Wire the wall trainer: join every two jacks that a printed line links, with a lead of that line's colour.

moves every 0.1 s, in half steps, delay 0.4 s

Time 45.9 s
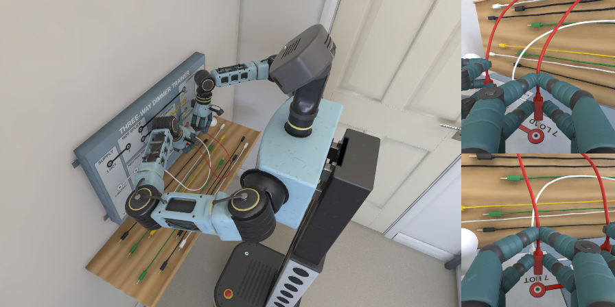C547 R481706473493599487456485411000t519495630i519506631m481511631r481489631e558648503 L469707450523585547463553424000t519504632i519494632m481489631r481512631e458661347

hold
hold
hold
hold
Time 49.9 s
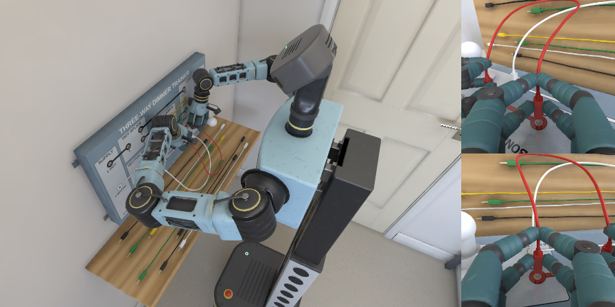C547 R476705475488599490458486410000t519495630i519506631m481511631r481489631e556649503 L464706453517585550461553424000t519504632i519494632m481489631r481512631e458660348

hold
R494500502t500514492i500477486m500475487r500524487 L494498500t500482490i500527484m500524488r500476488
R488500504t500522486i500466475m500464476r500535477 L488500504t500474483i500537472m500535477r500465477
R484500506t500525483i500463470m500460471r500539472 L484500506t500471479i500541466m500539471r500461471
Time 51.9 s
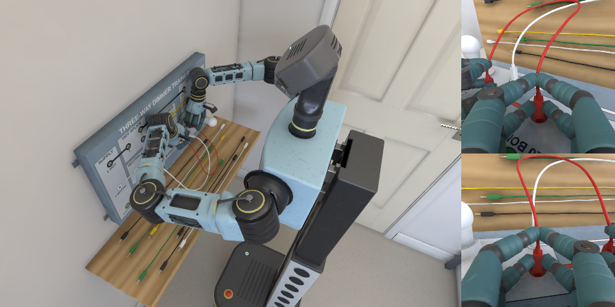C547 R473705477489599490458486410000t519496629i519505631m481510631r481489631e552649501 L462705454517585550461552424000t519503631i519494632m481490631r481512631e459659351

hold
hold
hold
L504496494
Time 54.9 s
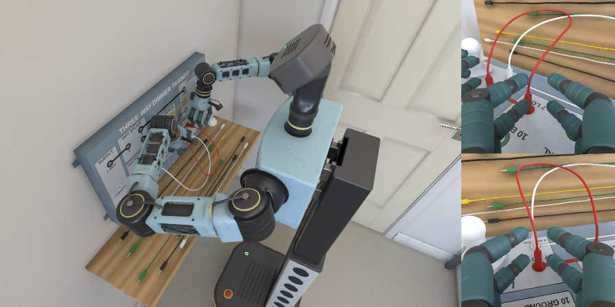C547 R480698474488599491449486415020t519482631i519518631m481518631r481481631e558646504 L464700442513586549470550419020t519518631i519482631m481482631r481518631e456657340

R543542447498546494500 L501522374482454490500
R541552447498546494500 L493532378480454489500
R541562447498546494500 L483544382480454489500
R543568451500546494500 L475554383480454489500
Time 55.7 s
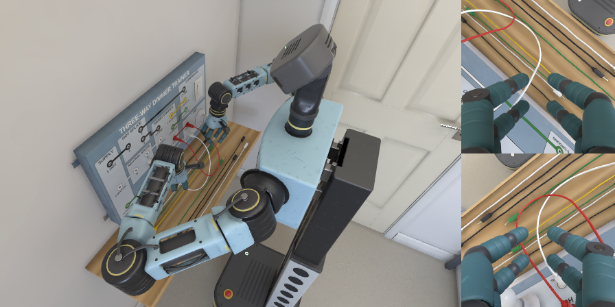C547 R495708458491599496412490453020t519482631i519518631m481518631r481481631e563650504 L466704401500594535520534408020t519518631i519482631m481482631r481518631e458654307

R542582495498546496500 L455576399482454492500
R540582505500546494500 L455578401482454492500
R530578517500546494500 L454578403482454492500
R519574525500546494500 L454578403482454494500
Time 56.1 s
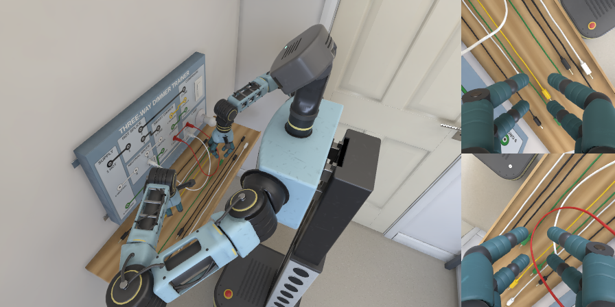C547 R503723452493600498402493481020t519482631i519518631m481518631r481481631e564656503 L459717380497597524549523416020t519518631i519482631m481482631r481518631e466653291

R501564534500548496500 L454578405482456494500
R487556540500548496500 L454576407482456494500
R469544543500546496500 L458568417484460494500e502504500
R459534543500540496500 L462560425484464494500
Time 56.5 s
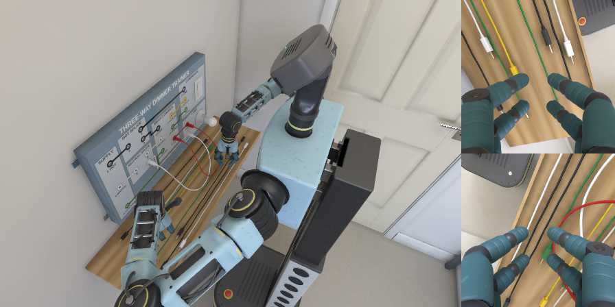C547 R508737454497600499400497508020t519482631i519518631m481518631r481481631e567660501 L451730364497599514570512430020t519518631i519482631m481482631r481518631e471653286

R457520535498532496500 L471546443488472496500
R465512525500522498500 L481532460492480498500
R480504513500514500500 L493516480496488500500
R492500506
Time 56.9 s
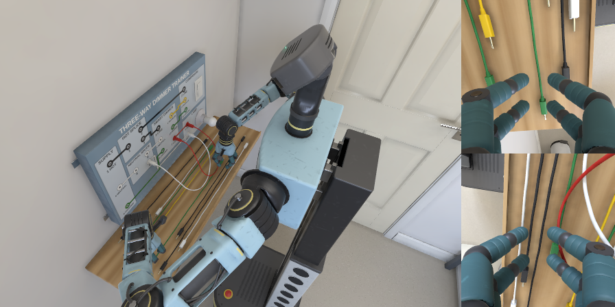C547 R504745461500600500406500534020t519482631i519518631m481518631r481481631e565663500 L444742349499600504585503448020t519518631i519482631m481482631r481518631e472654284

L502500498
hold
hold
hold
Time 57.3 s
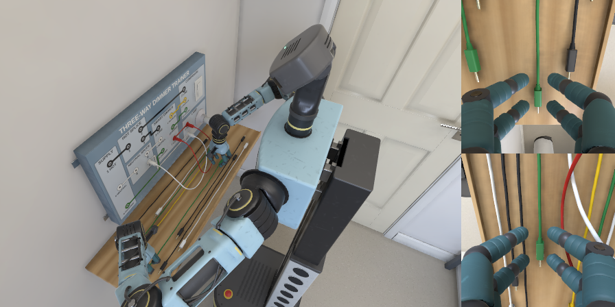C547 R500747464501600499410501543020t519482631i519518631m481518631r481481631e562665499 L441747344500600500590500456020t519518631i519482631m481482631r481518631e473655285

hold
R502500502 L502498502
hold
hold
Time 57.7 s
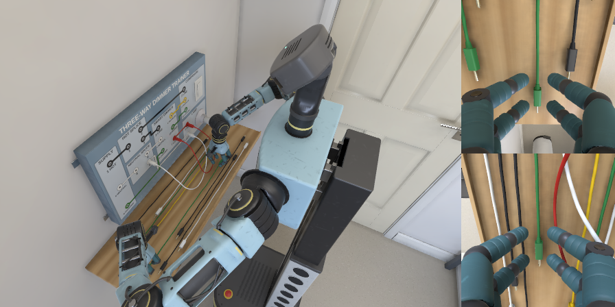C547 R500747465500600500410501544020t519482631i519518631m481518631r481481631e562665499 L441747344500600500590500456020t519518631i519482631m481482631r481518631e473655285

hold
hold
hold
hold
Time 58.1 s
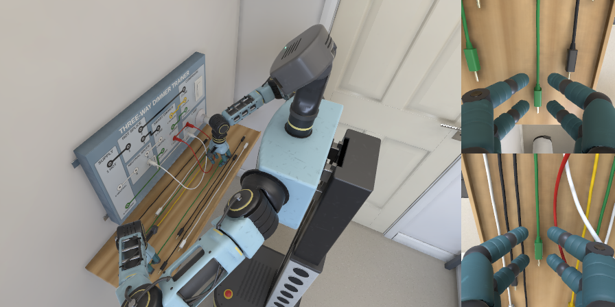C547 R500747465500600500410501544020t519482631i519518631m481518631r481481631e562665499 L441747344500600500590500456020t519518631i519482631m481482631r481518631e472655285

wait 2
R502508500498490502500 L498518496504500498500
R504520500496484502500 L494538492506502496500
R504534500496480502500 L494548494
R504542500496484502500 L496544496
R504538500 L500528498502500500500
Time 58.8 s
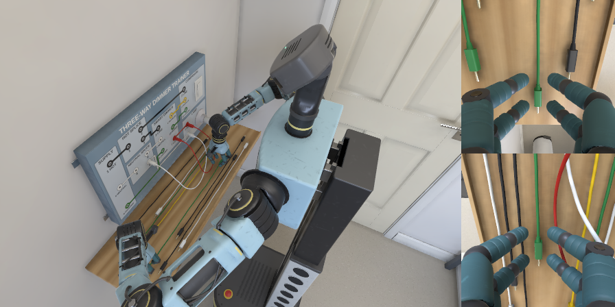C547 R500747465500600500410501544020t519482631i519518631m481518631r481481631e562665499 L441747344500600500590500456020t519518631i519482631m481482631r481518631e472655285

R504528500
R502516500
hold
Rr500501500
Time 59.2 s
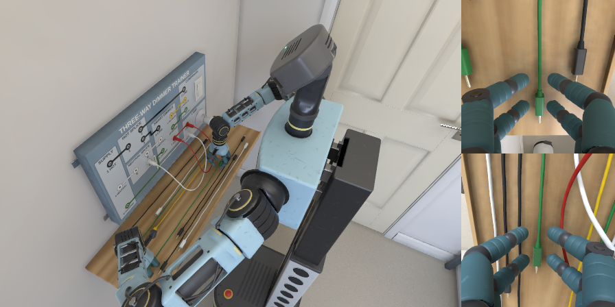C547 R500751465500600497406501535020t519482631i519518631m481518631r481481631e562666499 L440753343502600503589499455020t519518631i519482631m481482631r481518631e472657286

Rm500500501
R502502500
Rt500501500r500501501 Lm500501500
hold
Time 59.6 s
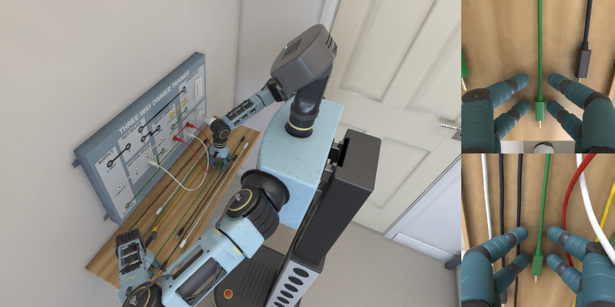C547 R500755465499600497406500533020t519482631i519518631m481518631r481481631e562667498 L440755343502600503589500455020t519518631i519482631m481481631r481518631e472658287

Rm500501501
hold
Rt500505500i500495500m500495500r500506500 Lt500494500i500505500m500505500r500495500
hold
R502502500t500505500i500495500m500494500 Lt500494500m500505500r500495500
Rt500505500i500495500m500494500r500506500 Lt500494500i500505500m500505500r500495500
Rt500505500i500495500m500494500r500506500 Lt500494500i500505500m500505500r500495500
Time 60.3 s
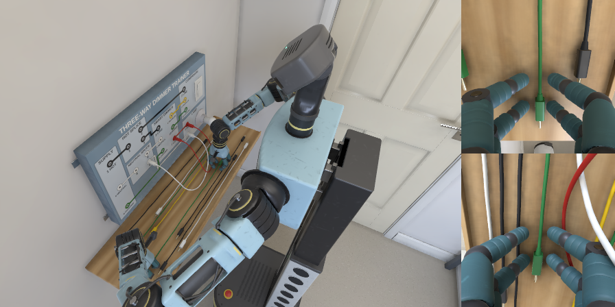C547 R500755465499600497406500533019t519483631i519518631m481518631r481482631e562667498 L440755343502600503590500455020t519518631i519482631m481482631r481518631e472658287

Rt500505500i500495500m500499500r500501500 Lt500494500i500505500m500505500r500495500
Rt500505500i500495500 Lt500495500i500505500m500501500r500499500
Rt500505500i500495500 Lt500494499i500505500
Rt500505500i500495500 Lt500494499i500505500
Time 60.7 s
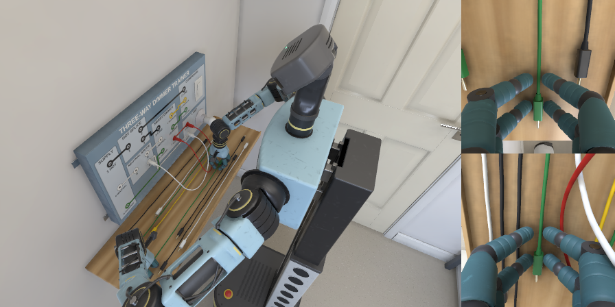C547 R500755465499600497406500533006t519489631i519512631m481513632r481487632e562667498 L440755343502600503590500455006t519510631i519488631m481486631r481513631e472658287

Rt500506500i500494500 Li500506499
Ri500493499 Li500507499
Rt500506497i500492496m500493498r500507498 Li500508499
Rt500511494i500484492m500485494r500515494 Lt500494497i500507496m500505498r500495498
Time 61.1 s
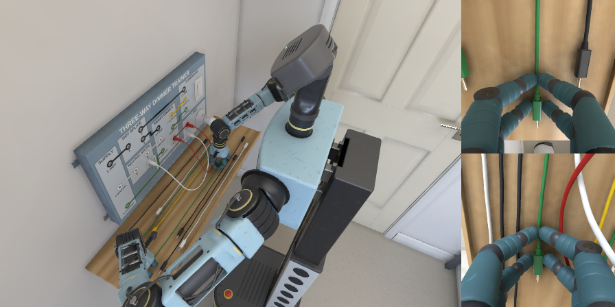C547 R500755465499600497406500533000t519494631i519508632m481513632r481487632e562667498 L440755343501600503590500455000t519505632i519491632m481486632r481512632e472658287

Rt500516491i500477487m500478490r500522490 Lt500489495i500515493m500513495r500487495
Ri500476487m500478490r500522490 Lt500485492i500521488m500520491r500480491
Lt500484491i500523487m500521490r500480490
R502498500 L502498500m500520491
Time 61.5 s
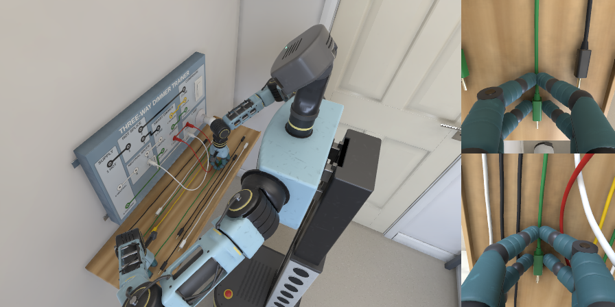C547 R500755465499600497406500533000t519495633i519508633m481513632r481487632e562667498 L440755343502600503590500455000t519504632i519492633m481486632r481512631e472658287

R502490500 L502490500
R502480500 L502478500
R502468498e502482508 L502466500
R502468498 L504468498
R502478500 L504478498
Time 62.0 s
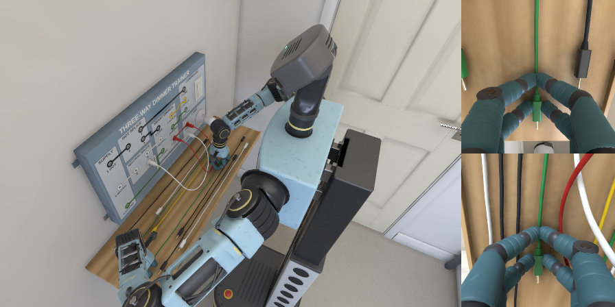C547 R500755465499600497406500533000t519497632i519507632m481512631r481489631e562667498 L440755343502600503590500455000t519503632i519492632m481487631r481510631e472658287

hold
hold
hold
hold
